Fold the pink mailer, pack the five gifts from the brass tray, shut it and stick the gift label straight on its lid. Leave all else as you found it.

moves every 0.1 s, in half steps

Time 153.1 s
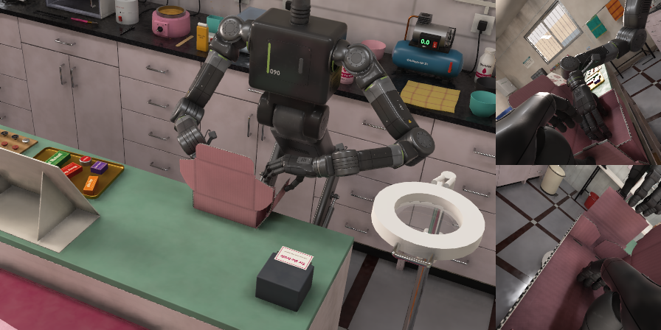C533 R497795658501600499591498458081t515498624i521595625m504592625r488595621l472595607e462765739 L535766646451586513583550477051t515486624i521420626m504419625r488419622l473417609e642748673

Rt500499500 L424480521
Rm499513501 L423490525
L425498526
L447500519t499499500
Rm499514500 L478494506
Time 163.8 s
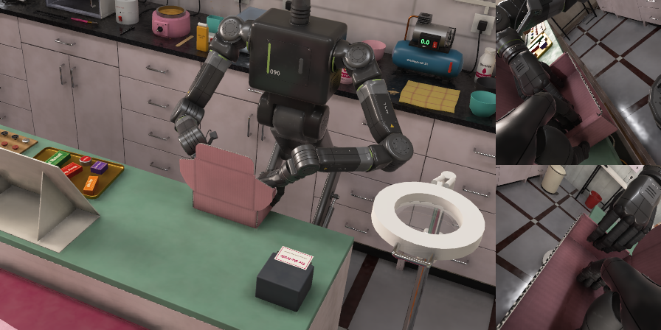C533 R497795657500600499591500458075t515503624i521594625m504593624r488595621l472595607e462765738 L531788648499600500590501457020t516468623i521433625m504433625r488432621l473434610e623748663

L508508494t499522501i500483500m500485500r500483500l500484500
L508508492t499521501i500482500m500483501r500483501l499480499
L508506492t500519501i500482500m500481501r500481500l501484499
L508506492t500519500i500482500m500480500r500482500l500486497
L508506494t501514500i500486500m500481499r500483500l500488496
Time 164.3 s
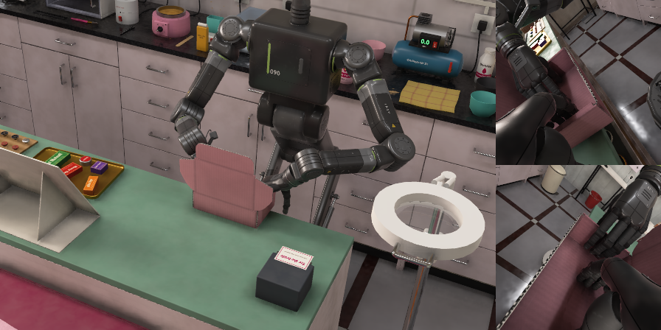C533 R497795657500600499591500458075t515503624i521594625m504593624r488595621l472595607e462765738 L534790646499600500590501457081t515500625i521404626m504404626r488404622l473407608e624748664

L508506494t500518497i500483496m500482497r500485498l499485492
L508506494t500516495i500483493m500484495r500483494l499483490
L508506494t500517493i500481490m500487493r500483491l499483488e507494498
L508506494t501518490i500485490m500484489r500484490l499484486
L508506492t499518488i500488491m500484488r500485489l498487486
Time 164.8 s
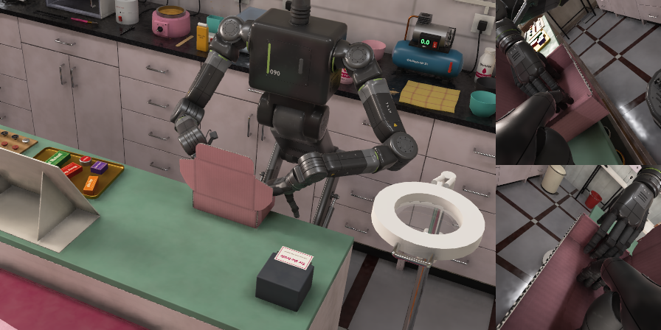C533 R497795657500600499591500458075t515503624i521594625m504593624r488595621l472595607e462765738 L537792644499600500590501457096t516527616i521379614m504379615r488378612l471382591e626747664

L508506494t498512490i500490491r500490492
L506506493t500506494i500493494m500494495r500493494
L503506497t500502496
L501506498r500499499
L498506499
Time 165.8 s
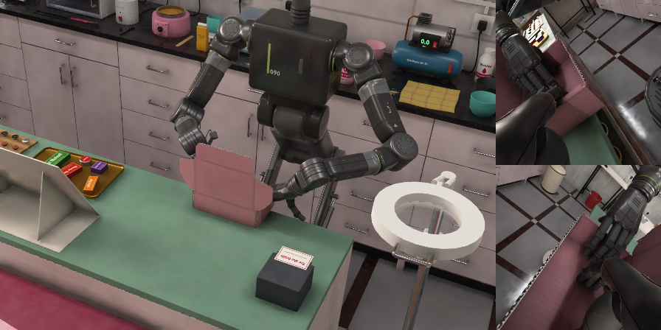C533 R497795657500600499591500458075t515503624i521594625m504593624r488595621l472595607e462765738 L538795643499600500590501457096t515536606i521371607m504370608r488369604l470377586e627748664

L498504501
hold
Ll499497497
Ll499497496
hold
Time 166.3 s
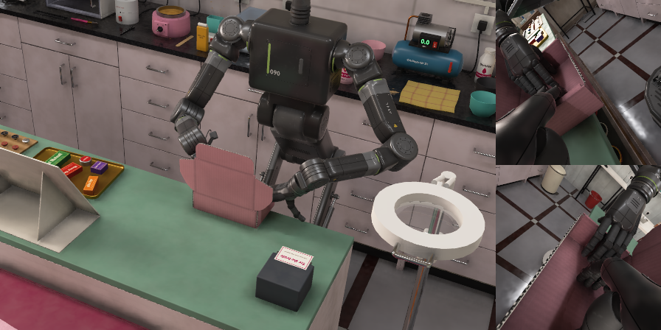C533 R497795657500600499591500458075t515503624i521594625m504593624r488595621l472595607e462765738 L538796643499600500590501457096t515536606i521371607m504370608r488369604l469375583e627748665

Ll500499499
hold
Ll500501501
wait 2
L498500499
L498506501
L498510501l500500501
L499512502
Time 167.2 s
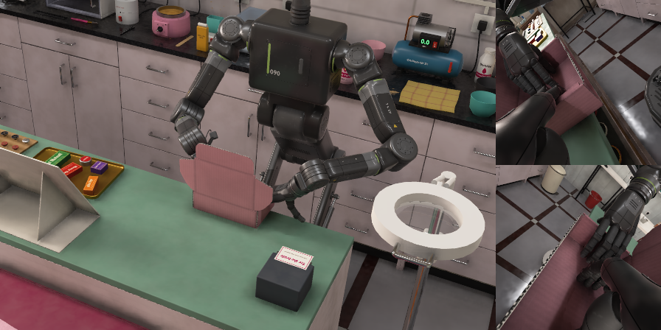C533 R497795657500600499591500458075t515503624i521594625m504593624r488595621l472595607e462765738 L538797643499600500590501457096t515536606i521371607m504370608r488369604l469375583e627749665

L500512500l500499500
L500514500
L500518500
L502522501
L504524499l500501501
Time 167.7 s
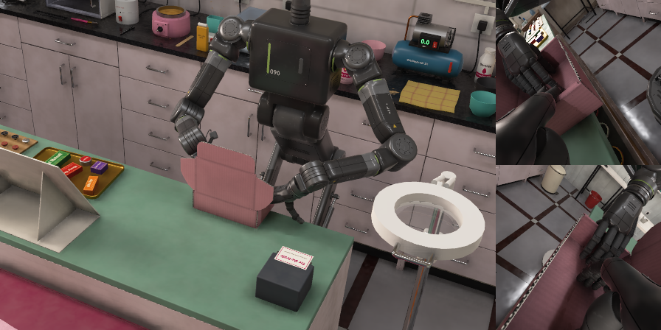C533 R497795658500600499591500458075t515504624i521594625m504593625r488595621l472595607e462765738 L537798643497600499590502457096t515536606i521370607m504370608r488369604l469374582e627749665

L504528499
L506530500
Ll500501501
R499500498500500500500 L499500498500500500500
hold
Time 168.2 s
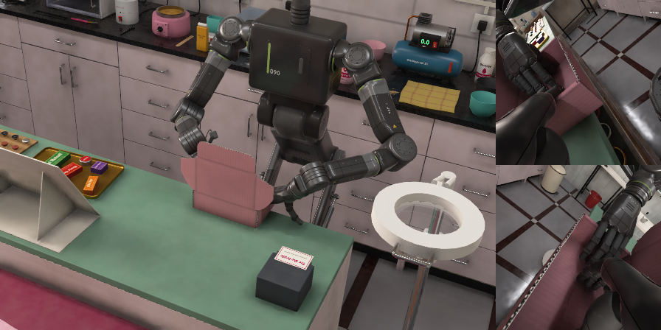C533 R497795658500600499591500458076t515503624i521594625m504594625r488595621l472595607e462765738 L537798643495600498590504457096t515536606i521370607m504370608r488369604l470376584e627750666

R499502498 Ll500500501
Ll499500500
Ll500499498
Ll499498498
L500500500
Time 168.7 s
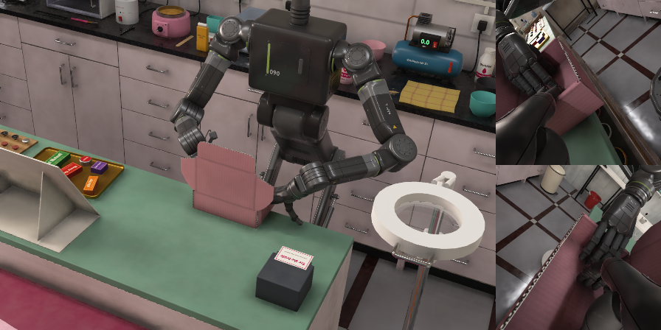C533 R497795657500600499591499458078t515501624i521594625m504593625r488595621l472595607e462765738 L536798643495600498590504457096t515536606i521370607m504370608r488369604l470376584e627750666

R499496504498502501500 L502480501501500496500l500499498
R498488506495502505500 L504456501504500493500
R497484505490502506500m499500500r500499500 L504434501504500491500l501500500
R495482503488502505500t500498500m500501500 L503426503502500492500l500501502
R494488498488502505500 L501414504502500494500
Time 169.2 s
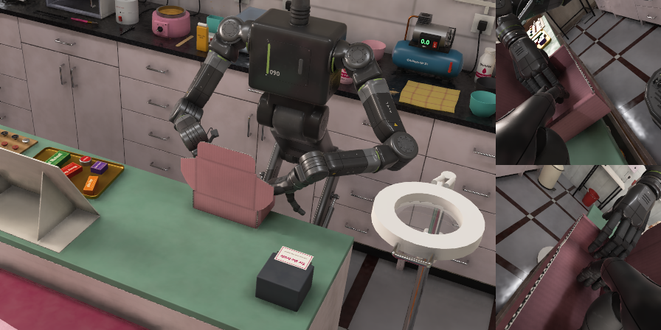C533 R497793657497600493590499457079t515501624i521594625m504594625r488595621l472595607e461766741 L537787642500600500590500457096t515536606i521370607m504370608r488369604l469375583e626745663

R492492492488500507500 L499406502l500500501
R485496479490500506500 L508426500500488500500
R479496463 L521460499500472500500
R477496453m500499500r500501500 L530484498500462500500
R478496451 L532488496500460500500
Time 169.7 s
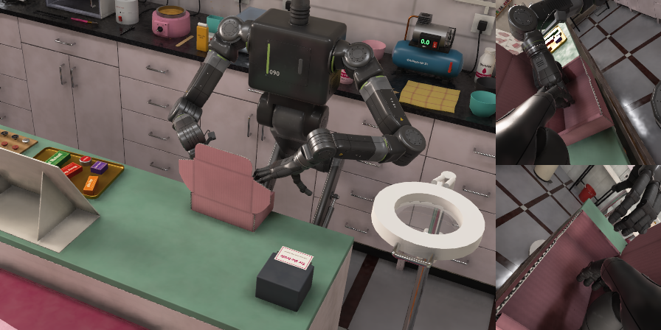C533 R492792650494599487590500456080t515499624i521594625m504595625r488594621l472595607e460764737 L541773642501600501596499471096t515536606i521370607m504370608r488369604l470376585e632740662

R476498450 L532488496500460500500
R474498452l500501500 L530488498500462500500
R474498452 L530490498500462500500
R475496454 L530488498500460500500
R487474478 L530488498498460499500
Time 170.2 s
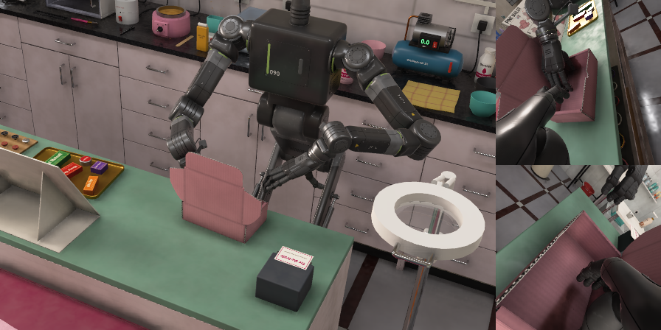C533 R486792637494599487590500456080t515499624i521594625m504594625r488595621l473595607e462757726 L549770641501600501600499506096t515536606i521370607m504370608r488369604l470376585e643737667

R502446507 L530488498498462499500
R510420525 L521490499500474500500e524482511
R507406529
R494414530501508496500
R483436533502518494500
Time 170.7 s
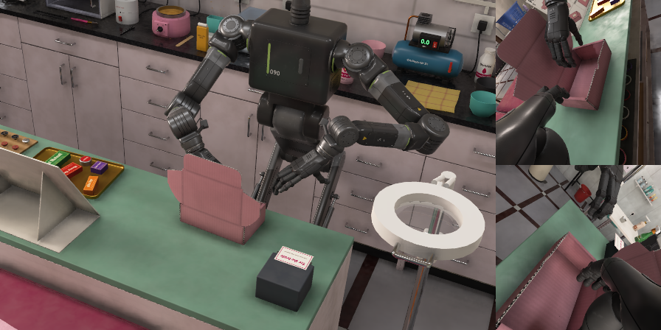C533 R487774641494599486589499455080t515499624i521594625m504594625r488595621l473595607e458753726 L553769640500600501597499525096t515536606i521370607m504370608r488369604l470376585e649734669

R470460535502526492500
R463472538503532490500
R459480539503536488500
R457482538503536488500
R457484536503536490500
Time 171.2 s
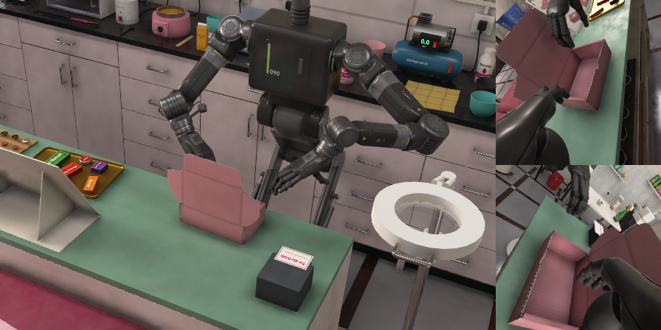C533 R478766650499599489573493432080t515499624i521594625m504594625r488595621l473595607e452757736 L553769640501600501597499524096t515536606i521370607m504370608r488369604l470376585e649734669

R457482536503536490500
R459482539501536490500
R459482539501536490500
R472488528502524492500
hold
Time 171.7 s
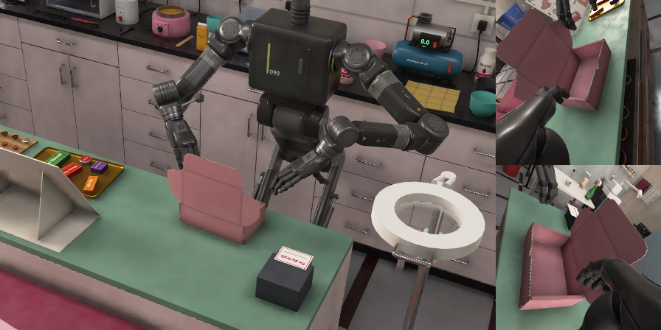C533 R469763658505599490549489414080t515499624i521594625m504594625r488595621l473595607e448760747 L553769640501600501597499524096t515536606i521370607m504370608r488369604l470376585e649734669

hold
R500498500500500500500
hold
R499498502
hold
L501498504
hold
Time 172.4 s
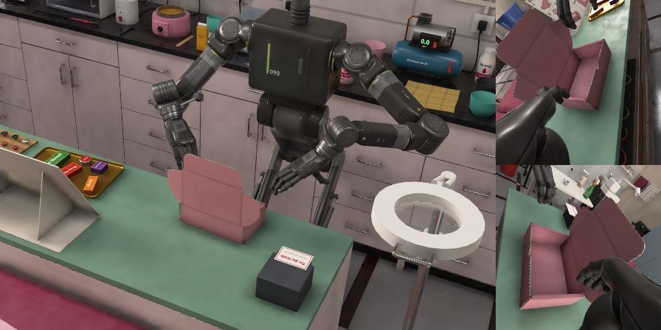C533 R468763659505599490549489413080t515499624i521594625m504594625r488595621l473595607e448760747 L553769640501600501597499524096t515536606i521370607m504370608r488369604l470376585e649734669

L501498502
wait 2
Lt500500501i500500501
Lt500497504i501505505m501502502r500505503
Lt503490510i502512511m501509508r499534511l501514512
Lt500482513i502517513m502513511r500576494l504550520
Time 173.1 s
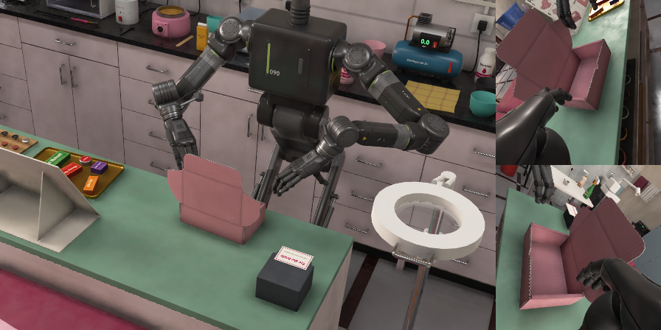C533 R468763659505599490549489413080t515499624i521594625m504594625r488595621l473595607e448760747 L553769640501600501597499525096t516530613i523377615m505375613r487391613l470384593e649734669

Lt499480512i502516511m502521514r502580466l508578497
Lt501486508i501511506r504552455l508567463
Li500508504r502517469l504534455
Li500505502r501503489l502507477
Lt499499500r500501494l501501492
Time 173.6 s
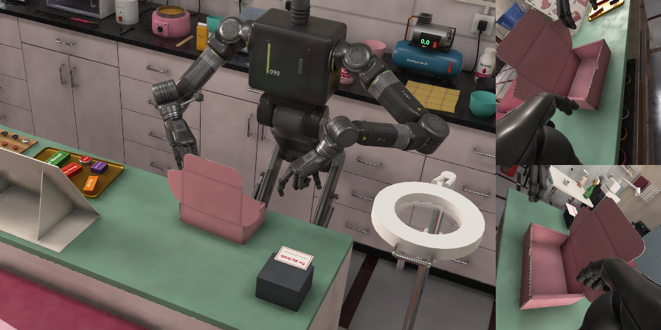C533 R468763659505599490549489413080t515499624i521594625m504594625r488595621l473595607e448760747 L553769640501600501597499525096t517513623i524394624m506393625r490460570l479461563e649734669

Ri500501500 Lr500500498l501500498
Rt500498500i501503500m500502500r500495500l500501500 Lr500500498
Rt500494500i502506500m501505500r500476495l501487503 Lr500500499l500500499
Rt500491499i502507500m502509500r501452476l505458496 Lt501500500l500500499
Rt500491499i502508499m502510500r502452452l507445471 Lt499500500
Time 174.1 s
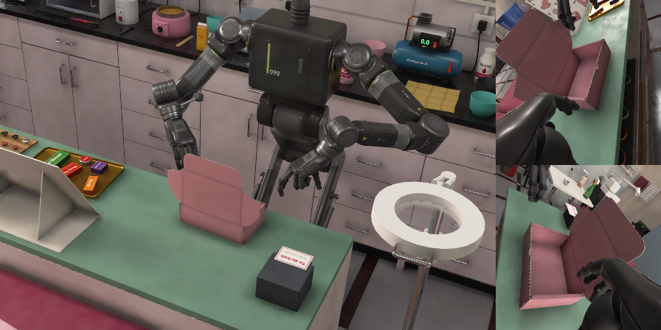C533 R468763659505599490549489413094t515492624i523601625m506601626r489557607l476565608e448760747 L553769640501600501597499524096t516512623i524394624m506393625r490460567l479461560e649734669

Rr501471456l504461452
Ri501503499r500492472l501487461 Lt499500500
Rr501499493l499501480 Lt501500500
Rr501500498l500502495
Rt500501501i500497501m500499500r501501496l501500497 Lt500495501i500504501m500502500
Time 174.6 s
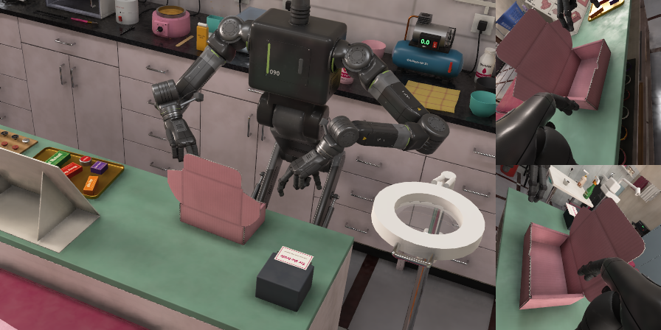C533 R468763659505599490549489413096t515488623i524605624m506606625r490539570l478539561e448760747 L553769640501600501597499524096t516512623i524394624m506393625r490460567l479461560e649734669

R481500507500512500500t500506502i500490502m500494500l501500498 L498492493496508501500t499489501i500510501m500508500
R458502518502526501500t500511501i500485501m500488500 L494484478491518502500t499485501i500514501m500513500
R440504523502536499500t500515501i500488500m500488500e493510535 L493480473488528505500t500486500i500512500m500513500
R436504524501540498500i500491499m500488500e497512534 L493484480486534507500t500487500i500511500m500513500
R438504525501540498500t500510500i500496500m500488500 L496486484484536506500t500493500i500510500m500512500
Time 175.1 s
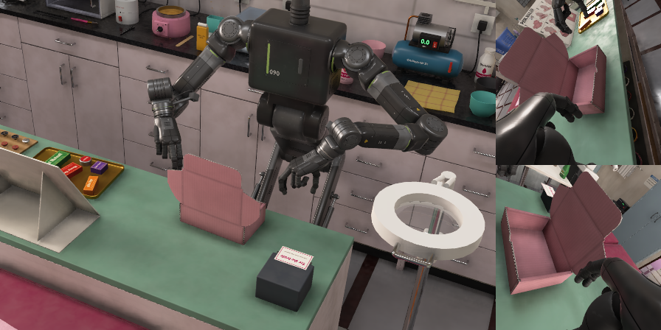C533 R456764663504599490525490404070t515504625i524588625m506590625r490540566l479539560e447761753 L552766635497600492600504504065t515492624i524413625m506411625r490460567l479461560e647733668

R439504525502540499500t500505500i500495500m500495500 L496488484486536507500t500494500i500505500m500505500
R438504525502540499500t500505500i500496500m500495500 L498488485486536507500t500497500i500504500m500505500
R436504524502538501500t500501500i500499500m500499500 L498488485486536507500t500495500i500501500m500501500r500500499
R438504525500538500500t501510500i500496500m500494499r500500498l500500499 L496488484484536506500t500500501
R438506525502538499500t500502500i500499500m500499500r499500500l500499500 L496488484484534506500t500501500m500501500
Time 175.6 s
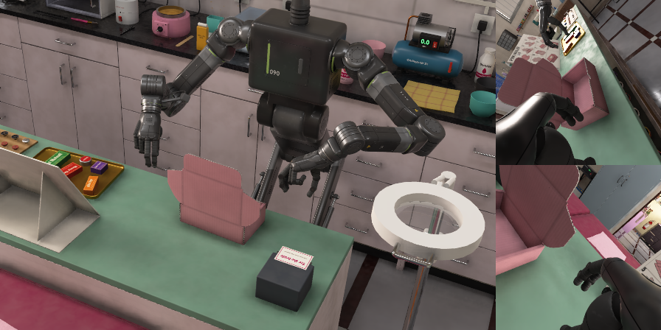C533 R441765669502600491491491401055t515512625i524583625m506582625r490540565l479539559e445762761 L551763630487597482596508472055t515487625i524418625m506417625r490460566l479461560e645734666

R438504525502540499500t500506500i500495500m500496500r500500499l500500499 L498488485485536509500t500501500i500501500m500502500
R438504523502540499500t500497500i500501500m500502500r500500501l500500501 L498488485486536507500
R438504523502540501500t500497500 L498490485486536507500
R438504523502540501500 L498488485484536506500
R438504525502538501500 L498488483484536506500
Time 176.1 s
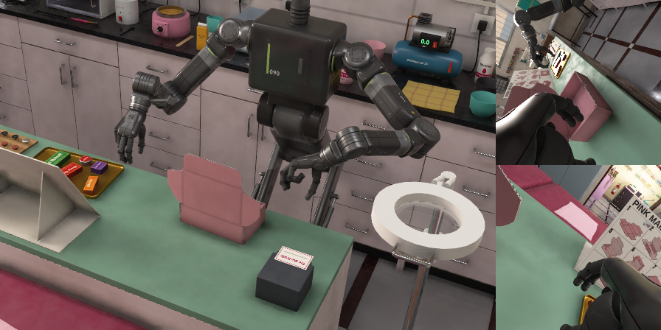C533 R425767674500600492457493410058t515511625i524583625m506584625r490540566l479539560e445762765 L549760625474593475581507442054t515488624i524419625m506418625r490460566l479461560e641735664

R438504525501538498500 L498488483486536507500
R438504525501540498500 L496490482486536507500
R438506523502540499500 L496490482486536507500
R438504523502538501500 L498490483484536506500
R438502523502540501500 L498488483484536506500
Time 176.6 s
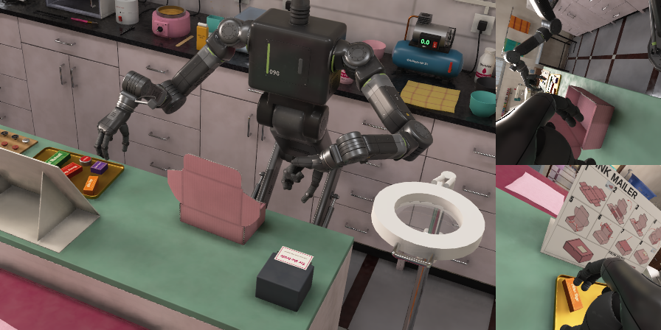C533 R408768680499600494429495430058t515510625i524583625m506584625r490540566l479539560e444762765 L548758621461588474559502419054t515488624i524419625m506418625r490460566l479461560e634735660

R440504523502540501500 L498488483486536507500
R440504523502540499500 L497486481486534507500
R438504525502538499500 L494480467486530505500
R438502525500538500500 L490472452489524503500
R438504525502538501500 L490474460493514502500
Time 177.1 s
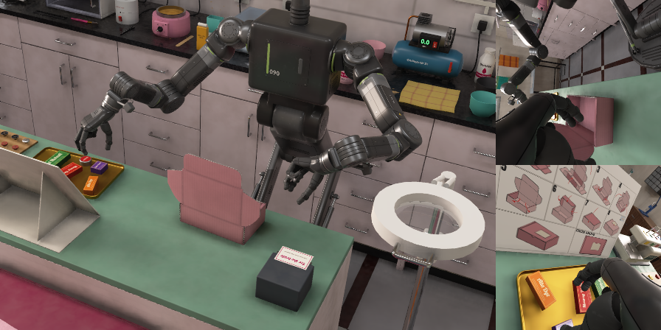C533 R392770686498600495409497458058t515510625i524583625m506584625r490540566l479539560e443760763 L546753612450583477536495407054t515488624i524419625m506418625r490460566l479461560e625732655

R440504523502540499500 L494486482
R440502523502540499500
R440502523500540500500
R439502525502540501500 L502498501500500500500
R438504525502540501500
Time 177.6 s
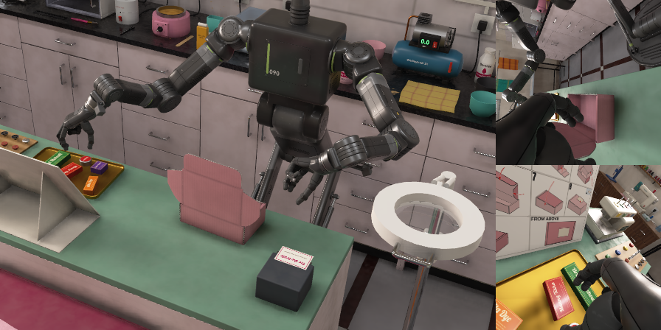C533 R377771692499600498400499492058t515510625i524583625m506584625r490540566l479539560e440756757 L546753611450583477535495406054t515488624i524419625m506418625r490460566l479461560e622731654

R438506523502538501500
R438510523502538499500
R442512524502538499500
R442516522502540501500
R440524523502536501500
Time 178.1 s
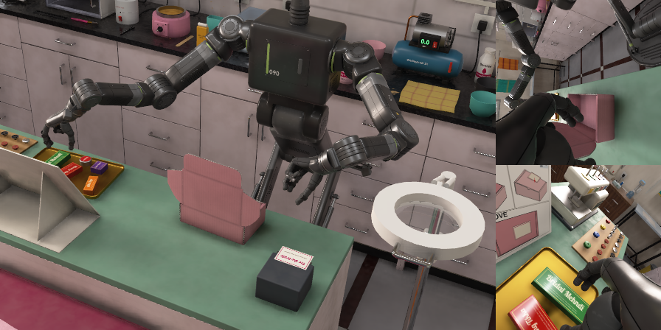C533 R361776697500600500403500525058t515510625i524583625m506584625r490540566l479539560e437749749 L545753611450583477535495406054t515488624i524419625m506418625r490460566l479461560e622731654

R436532524502532501500
R452526518500522500500
R477512508499510502500
hold
hold
